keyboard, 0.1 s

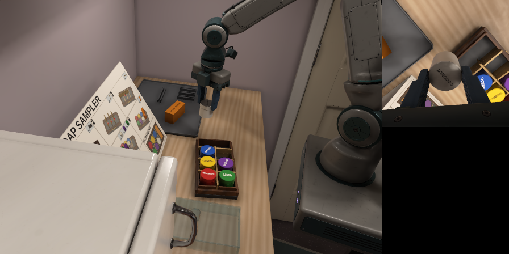R 87 511 849, 0 100 1, 75 1 -66, 43. Camera 1521, 4 58 81, 100 -7 0

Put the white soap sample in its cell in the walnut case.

> d11 f4 s22 e1 x6
